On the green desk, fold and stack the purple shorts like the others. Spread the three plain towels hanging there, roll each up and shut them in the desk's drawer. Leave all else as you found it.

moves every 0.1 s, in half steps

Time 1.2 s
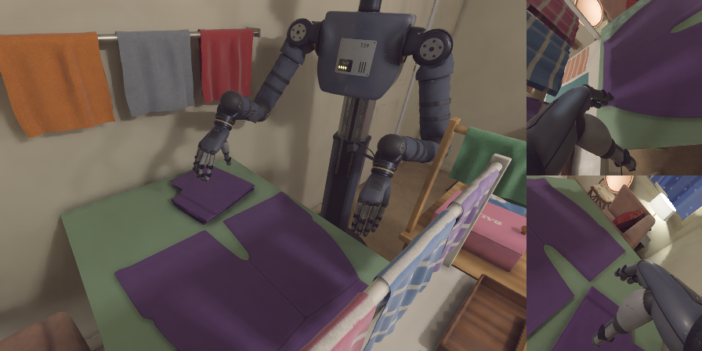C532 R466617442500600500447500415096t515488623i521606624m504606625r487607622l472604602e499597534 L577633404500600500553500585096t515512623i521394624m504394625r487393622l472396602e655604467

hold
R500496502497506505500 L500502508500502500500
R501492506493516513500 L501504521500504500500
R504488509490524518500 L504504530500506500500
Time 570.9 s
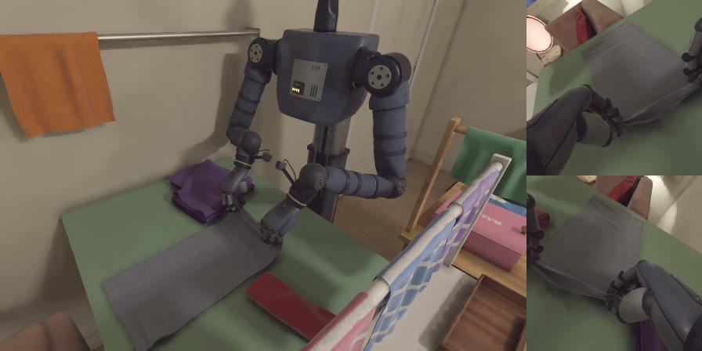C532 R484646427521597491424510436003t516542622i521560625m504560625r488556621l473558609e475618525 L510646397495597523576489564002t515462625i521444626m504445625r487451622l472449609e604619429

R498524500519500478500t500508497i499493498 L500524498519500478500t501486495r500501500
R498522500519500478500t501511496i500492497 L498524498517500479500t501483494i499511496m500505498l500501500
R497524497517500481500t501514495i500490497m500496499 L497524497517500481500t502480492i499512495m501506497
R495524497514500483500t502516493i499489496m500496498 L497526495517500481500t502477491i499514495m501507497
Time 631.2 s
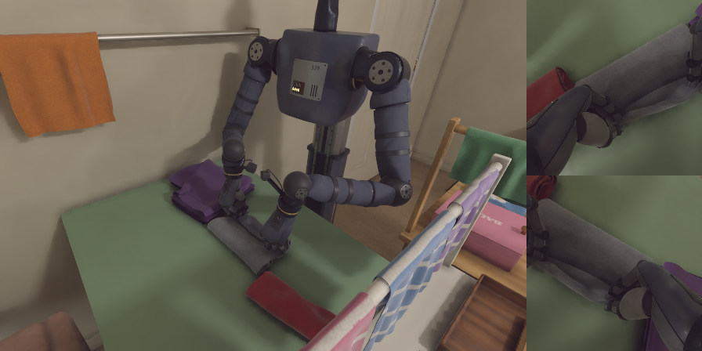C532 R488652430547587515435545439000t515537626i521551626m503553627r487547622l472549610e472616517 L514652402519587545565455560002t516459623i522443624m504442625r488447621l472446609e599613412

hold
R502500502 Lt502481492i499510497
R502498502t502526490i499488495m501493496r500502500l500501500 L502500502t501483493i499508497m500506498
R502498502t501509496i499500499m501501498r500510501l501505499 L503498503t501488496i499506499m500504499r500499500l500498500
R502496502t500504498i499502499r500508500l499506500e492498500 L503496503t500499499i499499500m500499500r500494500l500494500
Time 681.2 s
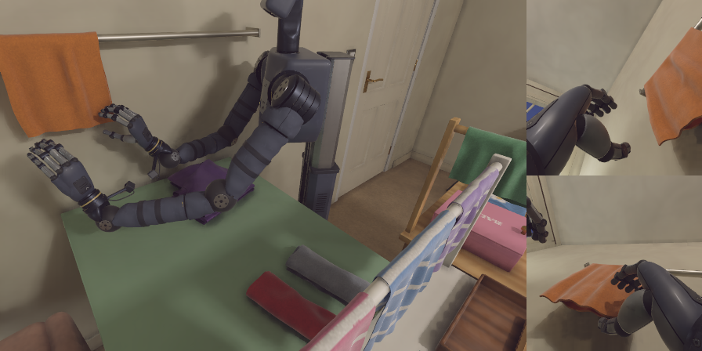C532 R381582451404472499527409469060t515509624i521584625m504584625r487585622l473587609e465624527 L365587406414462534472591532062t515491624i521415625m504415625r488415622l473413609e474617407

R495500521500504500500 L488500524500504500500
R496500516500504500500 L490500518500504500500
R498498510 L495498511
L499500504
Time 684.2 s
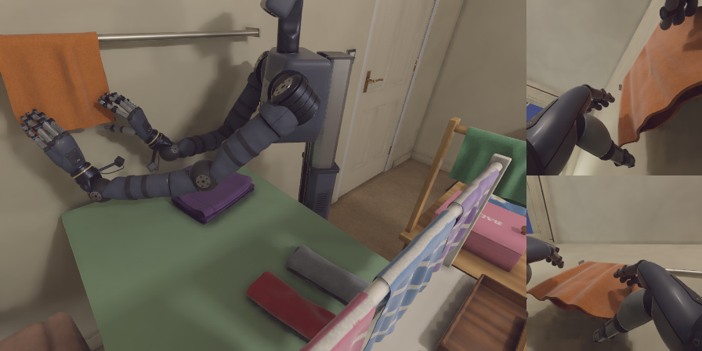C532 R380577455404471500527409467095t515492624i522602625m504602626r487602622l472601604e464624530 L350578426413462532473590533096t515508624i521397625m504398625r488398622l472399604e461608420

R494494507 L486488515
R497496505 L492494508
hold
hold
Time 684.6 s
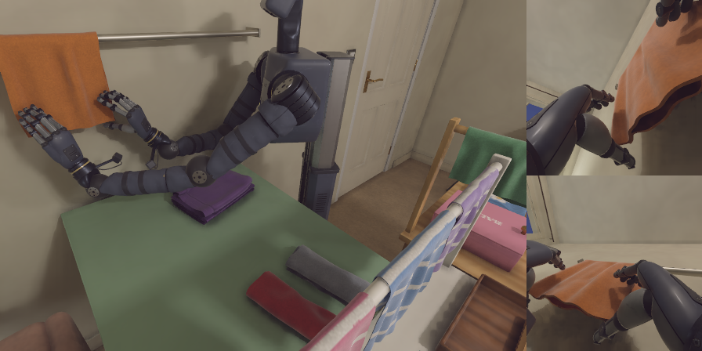C532 R380576456404471500527409467096t515491624i522602626m504603626r488604622l472602604e464624531 L349576428413462532473591532096t515509624i521397625m504397625r488396622l473399604e459606421

L502500500
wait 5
R500498500 L500500500
hold
hold
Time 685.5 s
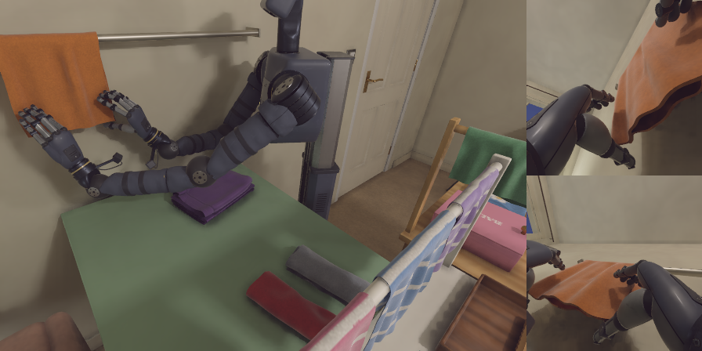C532 R380576456404471500527409467096t515491624i522602626m504603626r488604622l472602604e463624531 L349576428413462532473591533096t515509624i521397625m504397625r488396622l473399604e459606421

hold
Re508504494
Re518508484
R502500498e523510481
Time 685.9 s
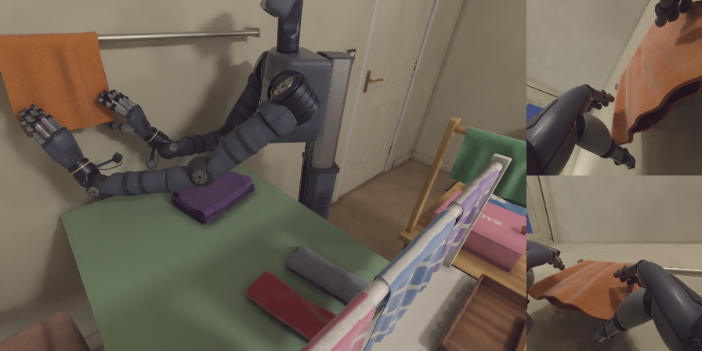C532 R380576456404471500527409467096t515491624i521602626m504603625r488604622l472602604e465625529 L349576428413462532473591533096t515509624i521397625m504397625r488396622l473399604e459606421

Re515508487
hold
hold
hold
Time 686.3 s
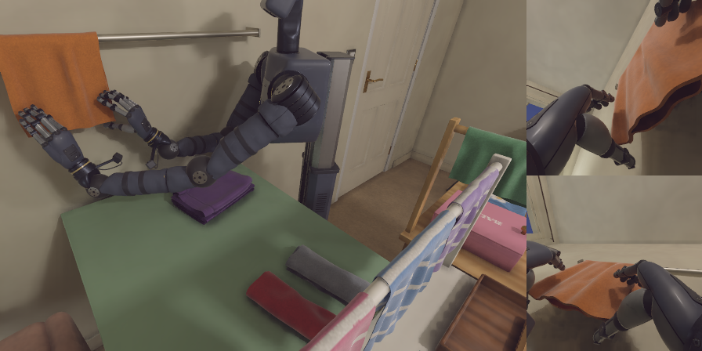C532 R380576456404471500527409467096t515491624i521602626m504603625r488604622l472602604e467626528 L349576428413462532473591533096t515509624i521397625m504397625r488396622l473399604e459606421

hold
R500492502t500502501i500501500r500495500l500497502 L500494500t500498501r500503500l499500500
R500484502t500509502i499498500m500498500e491494504 L500488502t500491502i500503501m500502500r500506500l499502501
R500482502t500503500i499499500m500497500r500498500l500499501e486492507 L498484502t500496500i500502500m500503500r500502500
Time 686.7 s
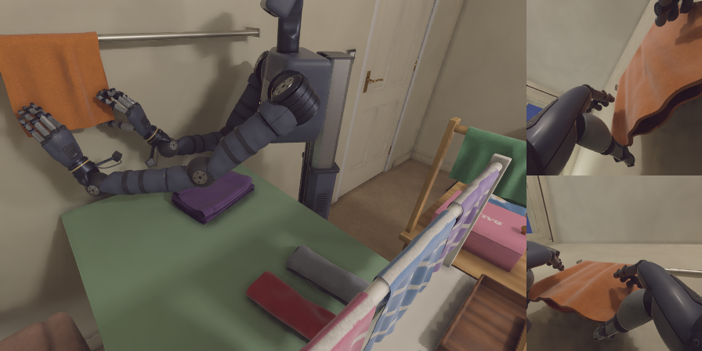C532 R380574456404471500527409467090t515496625i521601626m504602625r488599622l472599605e467625528 L348575428413462532473591533092t515505625i521398626m504398625r488400622l472402606e459606421

R499484504t500503500i500495500m500496500r500496500l500497501e486494507 L498486502t500497500i500503500m500505500r500504500l500502501
R497488503t500501499m500495500e488496506 L500490502m500505500r500504500
R498490502t500503500i500496500m500495500r500496500l500499501e488494506 L500494502t500495500i500503499m500505500l500502501
R500496500t500503500i500496500m500495500r500496500l500497501 Lt500495499i500504498m500505500r500504500l500502501
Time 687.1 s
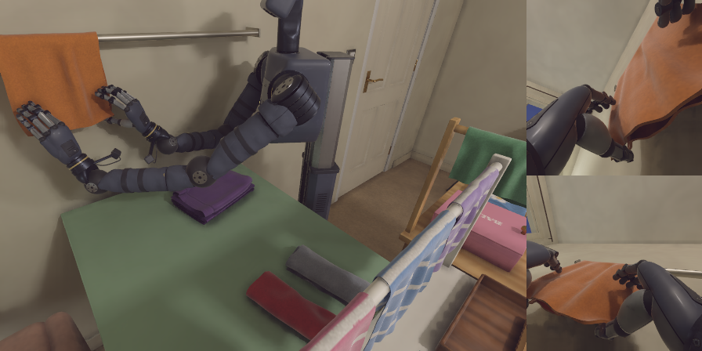C532 R379571456404471500527409467081t515499625i521595626m504595625r488595622l472596606e464624530 L348573428413462532473591532079t515500625i521407626m504405625r488405622l472405607e459606421

R502500498t500504500i500496500m500495500r500496500l500495502 Lt500498500i500497499m500502500r500502500l500501500
R502504498i500496500m500495500r500496500 Lt501485501i500504501m500508500r500505500l500503501
Rt500503500i500496500m500495500r500496500l500495502 Lt500497500i500503500m500505500l500505502
R502502498t500503500i500496500m500495500r500496500 L500502500t500501499i500508499m500505500r500504500
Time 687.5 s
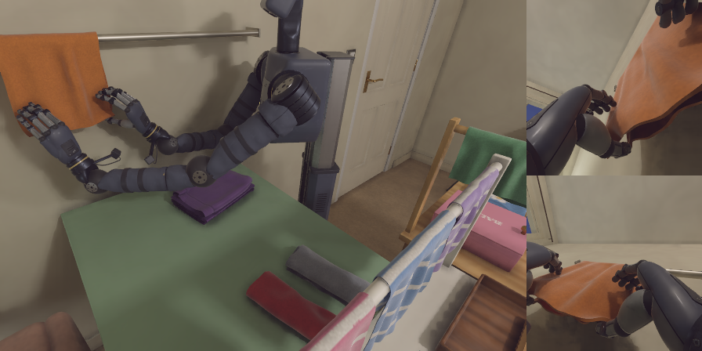C532 R379572456404471500527409467072t515503625i521590626m504590625r488590622l472590609e464624530 L348573428413462532473591533067t515493625i521409627m504411625r488409622l473411609e459606421

R502502498t500503500i500496500m500495500r500496500l500495501 Lt500504499i500505499m500505500r500504500l500503500
Rt500503500i500496500m500495500r500496500 Lt500500499i500501499r500504500
R500502498t500503500i500496500m500495500r500495500l500495500 Lt500493500i500503500m500505500r500504500l500503500
R500504498t500503500i500496500m500495500r500495500l500497500 L502502500t500496500i500504500m500504500r500504500l499503500
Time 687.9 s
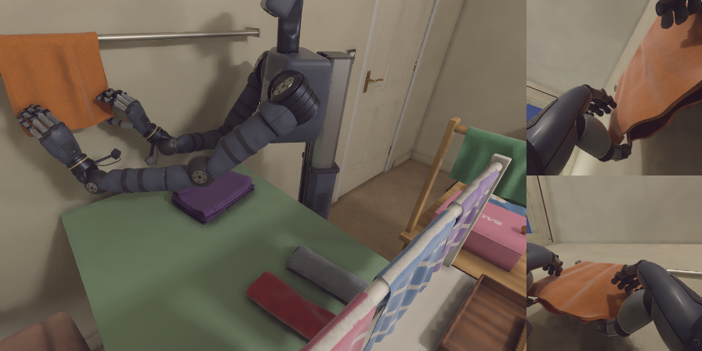C532 R380572456404471500527409467063t515506625i521585626m504583625r488585622l472584609e464624530 L348573428413462532473591533062t515492625i521413626m504417625r488414622l473414609e459606421

Rt500503500i500496500m500497500 Lt500496500i500505500r500504500
Rt500503500i500497500 Lt500497500i500504500r500504500l500501500
R502500500t500504500i500498500 Lt500494500m500502500r500506500l500504500
Rt500504500 Lt501480498i500510499m500506499r500506500l500505500
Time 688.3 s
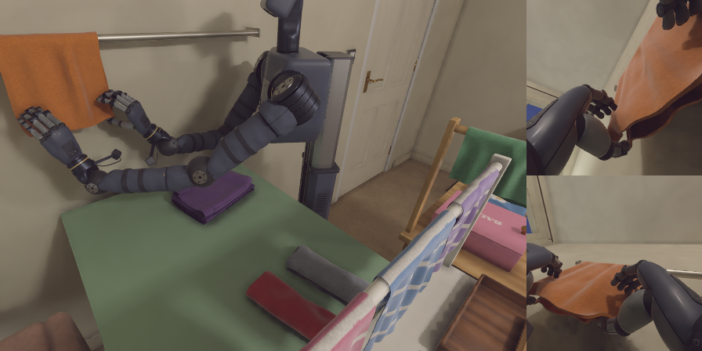C532 R380573456404471500527409467056t515510625i521582626m504581625r488582622l472584609e464624530 L348573428413462532473591533053t515487625i521418626m504420625r488420622l472419609e459606421

Rt500507500i500496500m500497500r500495500l500495500 Lt502469493i500516498m500510498r500505500l500505500
Rt501519498i500489499m500493499r500493500l500493500 Lt501478495m500510498r500506500l500506500
Rt502527495i500485498m500490498r500493500l500493500 Lt500492498m500509499r500509500l500509500
Rt501519496i500488498m500491498r500492500l500493500 Lt499504502m500506500r500510500l500510500
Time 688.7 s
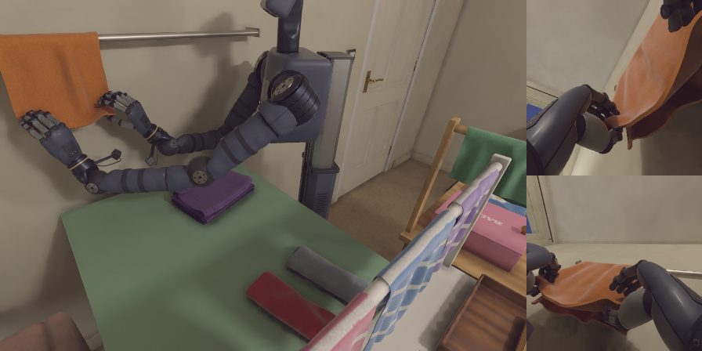C532 R380573456404471500527409467024t516532622i521569624m504573624r488575622l472576609e464624530 L348573428413462532473591533015t516463620i521434624m504432623r488429622l472428609e459606421

Rt500508498i500492499m500492499r500490500l500491500 Lt499506503i500501501m500504501r500508500
Rt499497501i500497500m500494500r500491500l500491500 Lt499506502i500500501r500505500l500505500
R500500500t499494502m500496501r500493500 Lt500505502m500502501r500504500l500504500
Rt499494502i500501501r500495500l501495500 Lr500504500l500504500
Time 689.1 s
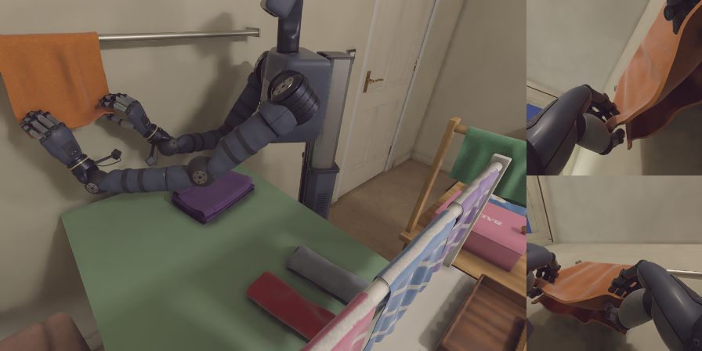C532 R380573456404471500527409467018t516532622i521564624m504566624r488564622l472566609e464624530 L348573428413462532473591533020t515470623i521434625m504435625r488437622l472435609e459606421

Rt500495502m500499501 Lt500503501
Rm500499501r500497500l500497500 Lm500501500
Rt500498501l500498500 Lr500501500l500501500
Ri500499500m500498500r500498500l500498500 Lt500501500
Rr500498500l500498500
Lt500501500
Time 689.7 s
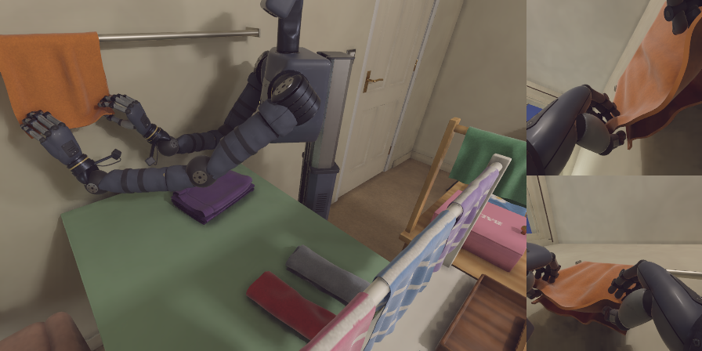C532 R380573456404471500527409467022t515527624i521565625m504564625r488560622l472562609e464624530 L348573428413462532473591533022t515472624i521434625m504436625r488439622l472437609e459606421

Rm500499500l500499500e511506488
Rr500499500l500499500e521510478
Li500499501
Re508502492
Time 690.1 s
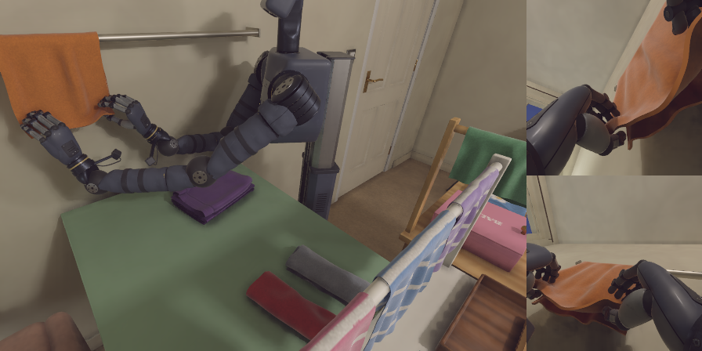C532 R380573456404471500527409467021t515527624i521564625m504563625r488559622l472560609e467625527 L348573428413462532473591533023t515473624i521433625m504436625r488439622l472437609e459606421

Ri500499501 Lt500501500
hold
Ri500499500m500499500r499499500l500499500
Rt500501500i500499500
Rt500504499i500497499m500498500l500499500 Lt500496500i500502499m500501500
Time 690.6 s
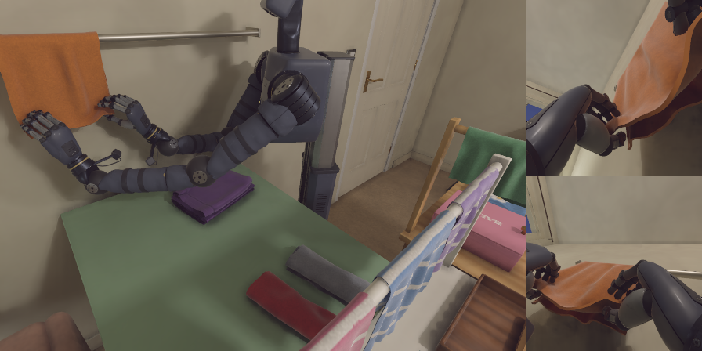C532 R380573456404471500527409467020t515528624i521563625m504562625r487558622l472560609e468626526 L348573428413462532473591533024t515474624i521433626m504436625r488439622l472437609e459606421

R500502500t501515496i500492498m500495499 L500500500t501485497i500508498m500504499
Rt502526491i500486495m500492497r500499500l500499500e492498506 L500502500t503474492i500514496m500507498
R502502498t503530487i499484494m501491496 Lt504470487i500517495m500509497r500502500l500502500
R502502498i499487495m501493497r500498500l500498500e490496508 L502502500i500513496m500508498r500503500l500503500
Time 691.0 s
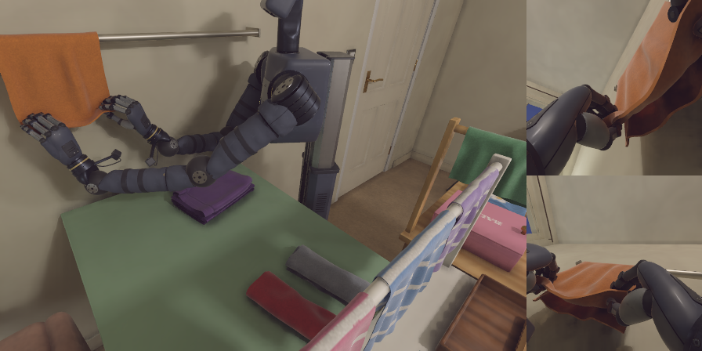C532 R380573455404471500527409468000t516542620i521556623m504556623r487557622l472559609e467625527 L348574428413462532473591533001t516457620i521441624m504441623r488440622l472438609e459606421

R502504498m500493498r500497500l500498500e488494509 L502502500t502480490i499513495m500508497r500504500l500504500
R500504500t503521490i500486495l500498500e490496508 Li499514495m500508497
R500504500t503522489i500484494m500492497r500497500l500497500e490496506 L500502500t502478489i499515494m501509497r500503500l501503500
Rt503523489m501492497e492496506
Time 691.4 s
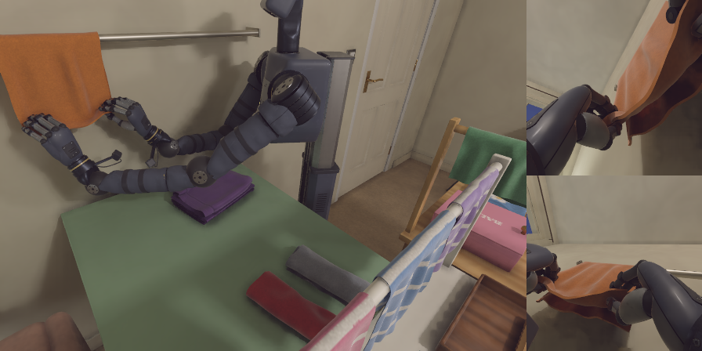C532 R380574455404471500527409467000t517543621i523556624m504555624r487553622l472555609e465624529 L348574428413462532473591533001t516457621i521441624m504442624r488444622l472442609e459606421

R502502500i498483493m501491497r500497500l500497500 L502502498i499516494m501510497r500502500l500502500
R502502498t502523489 Lt503477489
R502502498i497482493m501490496 Li499517494m500510496r500502500l500502500
Rt503524488r501498499l501499500 L500500500t503476488m500510496
Ri498481492m501490495l501498500 Li500518493m500511495r500502500l500502500
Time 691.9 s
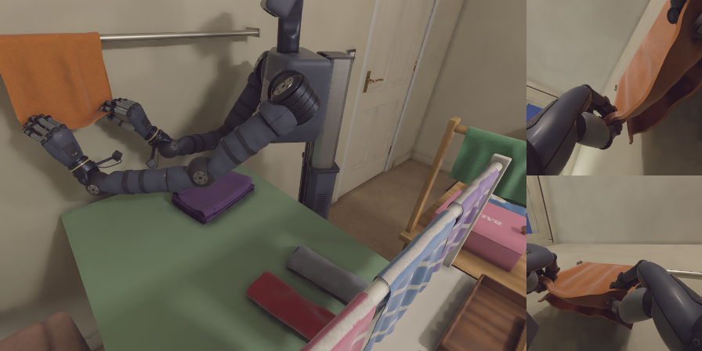C532 R380574455404471500527409467000t516543621i521557625m504555625r487551622l472553609e464624530 L349574428413462532473591533000t516458621i520441625m504443625r488447622l472445609e459606421

R500502500t503525487i498480492m500489495 L500500500t503475488
Rr500499500 Lt503475487
R502500498 L502500498i499519493r500501499l500501500
Rt503526487i498480491r500498500l500499500 Lt503474486m501511495
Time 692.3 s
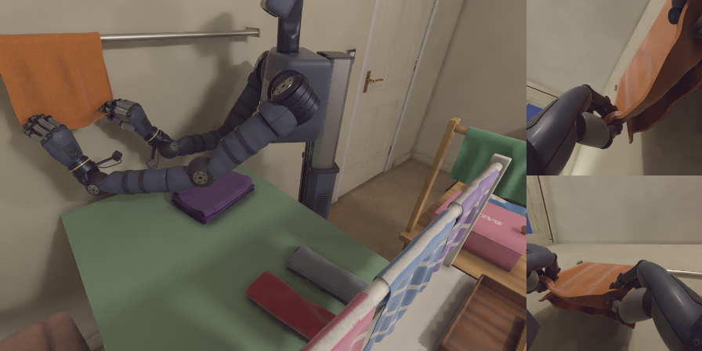C532 R381575455404471500527409467000t516543622i522556626m503554625r488550622l473551609e464624530 L349575428413462532473591533000t517457622i521441625m504443625r488448622l472446609e459607421

Rm501490495
L500500500i499519492m501512495r499501500l500501500
Rt504526486i500479491m502489495 Lt503473486
Li498520492
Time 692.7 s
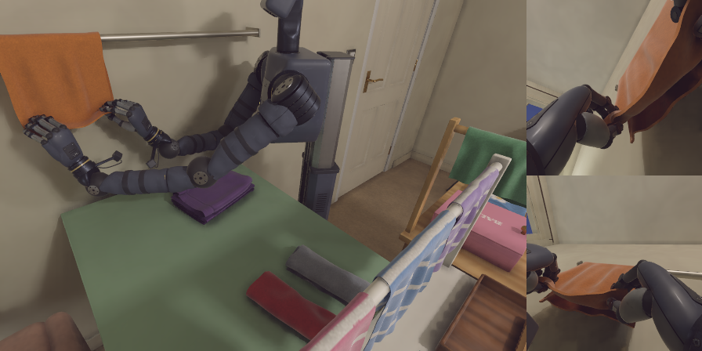C532 R381575455404471500527409467000t516543622i521556626m504554626r488548622l473550609e465624530 L349575428413462532473591533000t518458622i523442626m504444626r487449621l472447610e459607421

R502500498 L502500498r500501500l500501500
R505500495t503527486l500499500 L505500495t502472486m501512495
R508498492 L506498491
R511496486 L511498486i497520491m500512494r500501500
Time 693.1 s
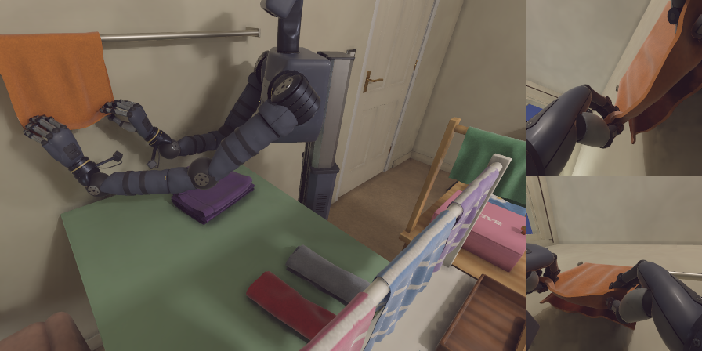C532 R382575454404471500527409467000t517543622i522556626m505554626r488548621l473550609e465624529 L350574427413462532473591533000t518458623i523442626m505444626r487450621l472448610e460608420

R514496483e493496494 L516498483t502471485m500513494l501501500
R517496479e488492497 L517498479
R517498481e488492497 L517496479
R511498488e493496496 L511498488
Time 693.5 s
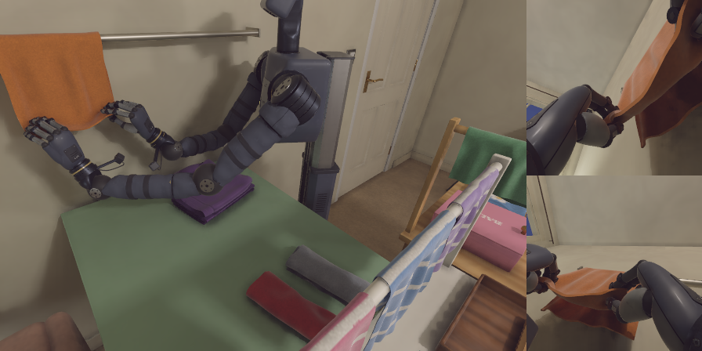C532 R385574450404471500527409467000t517543622i523556626m505554626r488548621l473549609e463623528 L353574423413462532473591532000t518458623i523442626m505444627r487451621l473449610e464611417

L505500497
R500500500
hold
hold
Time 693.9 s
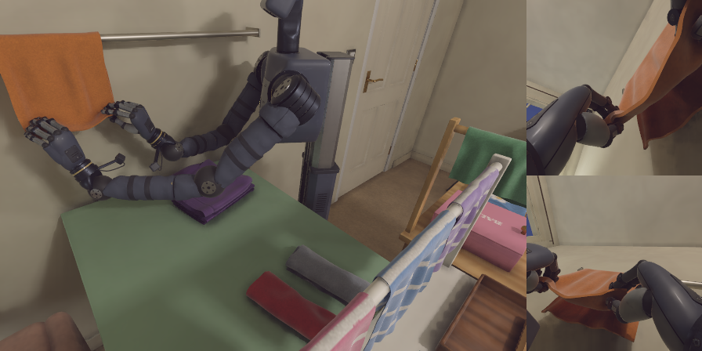C532 R385574449404471500527409467000t517543622i523556626m505554626r488548621l473549609e463623528 L354574422413462532473591532000t518458623i523442626m505444627r487451621l473449610e465612417

hold
hold
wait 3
B500500501
B498500506
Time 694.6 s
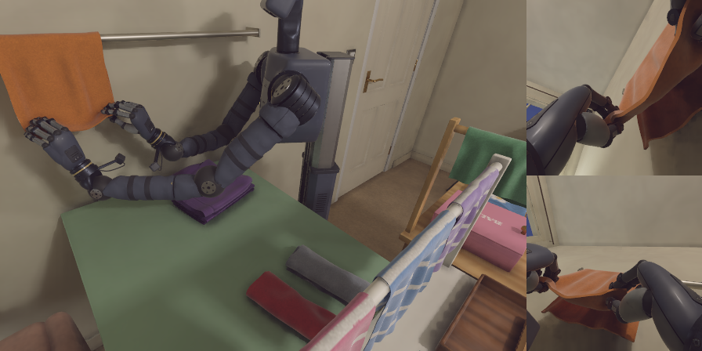C532 R385574449404471500527409467000t517543622i523556626m505554626r488548621l473549609e463623528 L354574422413462531473591532000t518458623i523442626m505444627r487451621l473449610e465612417

B496500517
B493500530
R505498495 L503498495 B490500541
Li496521491r500501500 B487499551
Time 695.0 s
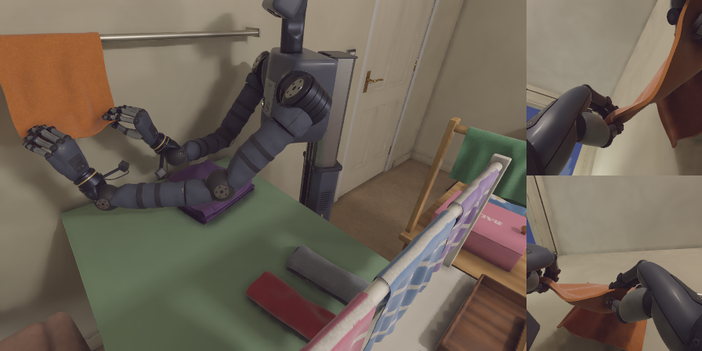C532 R394574435405471490530409470000t517543622i523556626m505554626r488548621l473549609e463623522 L365574405410462522469591530000t518458623i523442626m505444627r487451621l473449610e474612412

B485499559
R502498498 L504500499 B483499565
L502500498 B482499570
B481499575
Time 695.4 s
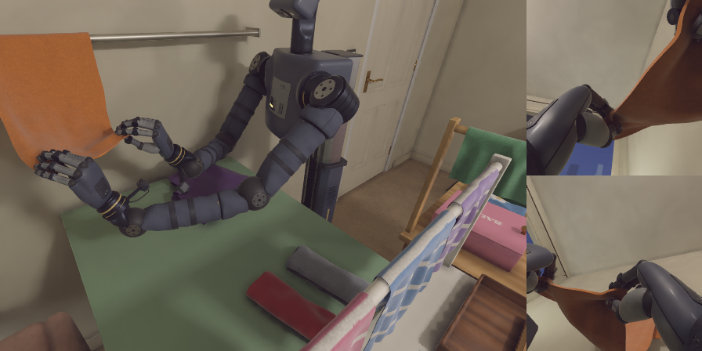C532 R415574408409471471536409477000t517543622i523556626m505554626r488548621l473549609e465623509 L393574373407462503464591523000t515458622i516442626m504445626r487452621l473449610e497612403

L502498498500498500500 B481499576
R502500500 B481499575
B481499572
L499498504 B482499568
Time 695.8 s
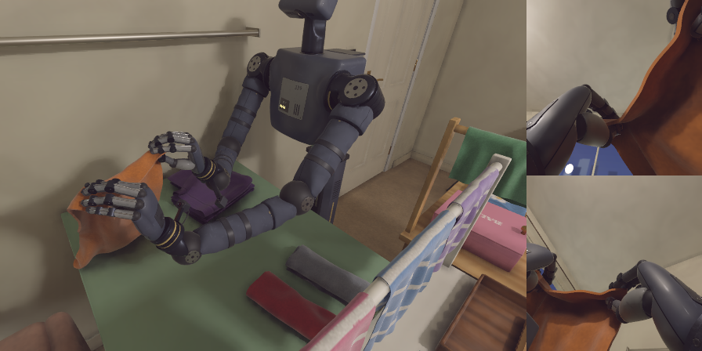C532 R445574386418471451540409486000t517543622i523556626m505554626r488548621l473549609e470623495 L431574346409463481460591514000t516458622i516442626m504445627r487452621l473449610e526612399

B484499562
B487499554
R498500502 B489499544
L494502501 B491499532
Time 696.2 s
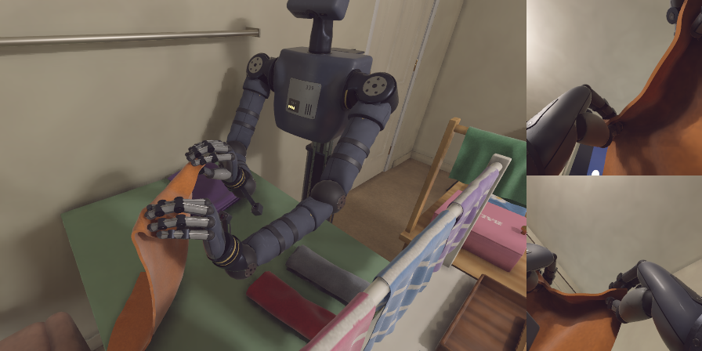C532 R468574374427471439542409492000t517543622i523557626m505554626r488548621l473549609e476623485 L461574333413463467458591507000t516458622i516442626m504445627r487452621l473449610e548612401

R495500503 L495500503 B494500520
R495500503r500499500 L495498503 B498500509
L493500503500502500500
hold
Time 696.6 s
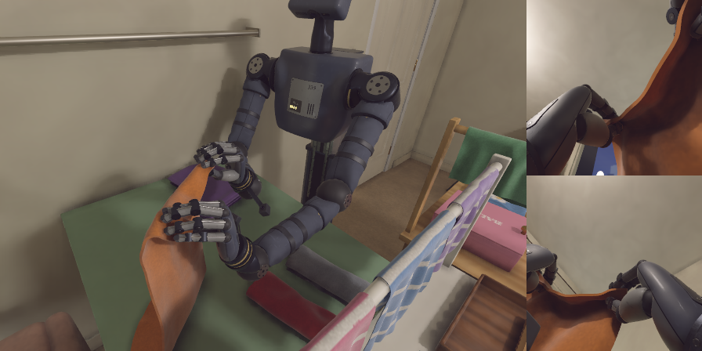C532 R471574373428471437542409493000t517543622i523557626m505554626r488547621l473549609e477623483 L465574332414462466458591506000t516458622i516442626m504445627r487452621l473449610e552612402

R498500500
hold
hold
hold
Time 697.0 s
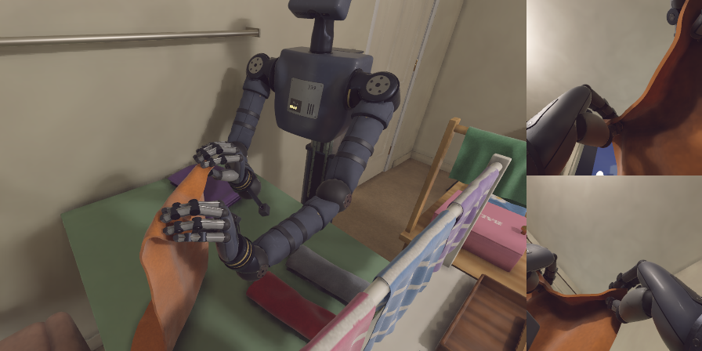C532 R471574373428471437542409494000t517543622i523557626m505554626r488547621l473549609e477623483 L465574332414462466458591506000t516458622i516442626m504445627r487452621l473449610e552612401

hold
hold
R500496500 L500496500
R500484500e500486500 L500484500e500486500
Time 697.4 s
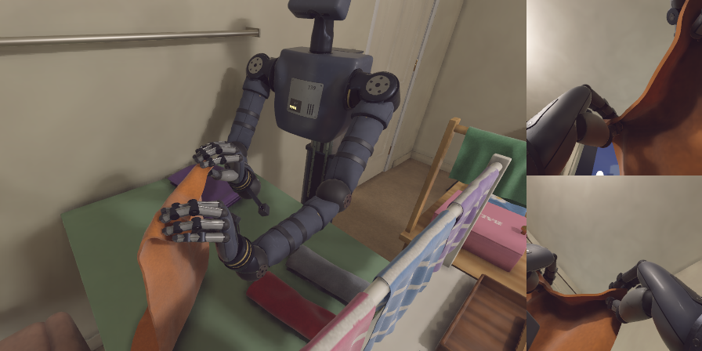C532 R471573373428471437542409493000t517543622i523557626m505554626r488547621l473549609e477623483 L465573332414463466458591506000t516458622i516442626m504445627r487452621l473449610e552612401

R500468502e500468500 L500468502e500470500
R502456502e500458500 L502456502e502460500
R502452502e500458500 L502450502e502460500
R502452500e500460498 L502452500e500460500
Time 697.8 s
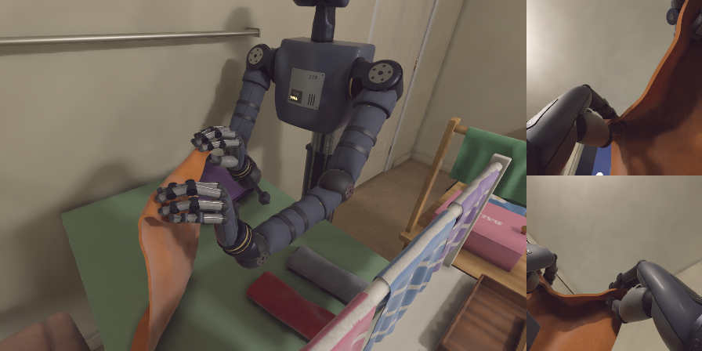C532 R471563373428471437542409494000t517543622i523557626m505554626r488547621l473549609e477615483 L465563332414462466458591506000t516458622i516442626m504445627r487452621l473449610e552604401

R500460500e500460500 L500460500e500460500
R500476500e500462502 L500476500e498460500
L500492500
R500500500
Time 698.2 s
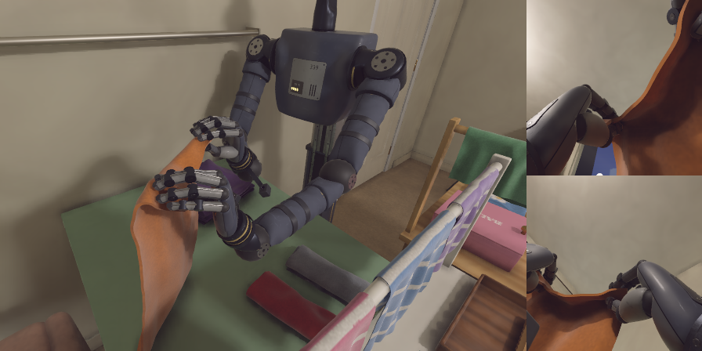C532 R471559373428471437542409493000t517543622i523557626m505554626r488547621l473549609e477608484 L465559332414462466458591506000t516458622i516442626m504445627r487452621l473449610e552597401

hold
hold
hold
hold
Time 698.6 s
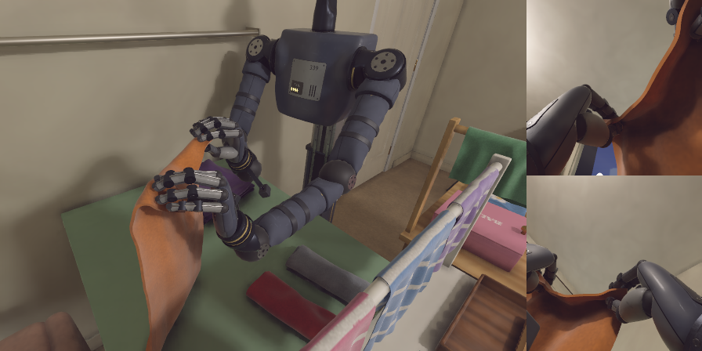C532 R471559373428471437542409493000t517543622i523557626m505554626r488547621l473549609e477608483 L465559332414462466458591506000t516458622i516442626m504445627r487452621l473449610e552597401

R479484501499498496500e478490497 L490482498499500496500
R457470498498496491500e464482494 L481470496496500491500
R449466497496496489500e471484493 L475466494496498489500
R451468497497496487500 L474466496496498489500
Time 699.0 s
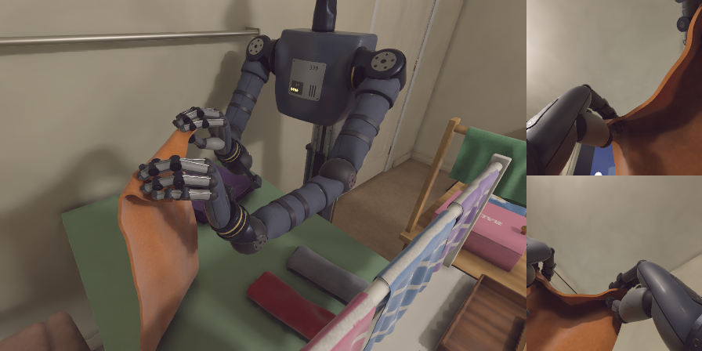C532 R462553372428475435536407496000t517543622i523557626m505554626r488547621l473549609e471605483 L460553331412467466464593504000t516458622i516442626m504445627r487452621l473449610e551595399

R455466498498496489500 L478466497496500489500
R455468498498498489500 L481468496496500489500
R456470496496498489500 L479470495496498489500
R456472496496496489500 L477472495496498489500
